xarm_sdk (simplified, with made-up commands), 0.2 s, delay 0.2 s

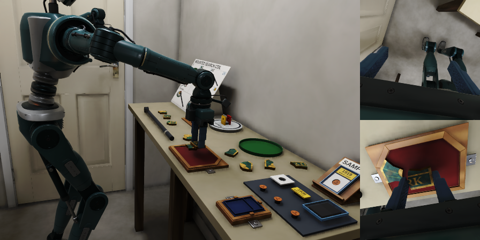R 318 -651 59, 0 0 -100, -23 -97 0, 44. L 316 281 277, 1 1 -100, 0 -100 -1, 110. Base. Camera -241 -1322 392, 56 78 -29, 82 -57 5
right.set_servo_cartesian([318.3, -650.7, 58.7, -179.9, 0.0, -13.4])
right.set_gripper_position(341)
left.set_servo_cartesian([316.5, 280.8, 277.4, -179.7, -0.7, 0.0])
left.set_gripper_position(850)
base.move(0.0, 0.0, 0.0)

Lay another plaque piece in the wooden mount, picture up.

right.set_servo_cartesian([264.5, -696.0, 47.2, -180.1, 0.5, -15.2])
right.set_gripper_position(295)
left.set_servo_cartesian([316.5, 280.9, 277.3, -179.7, -0.7, 0.0])
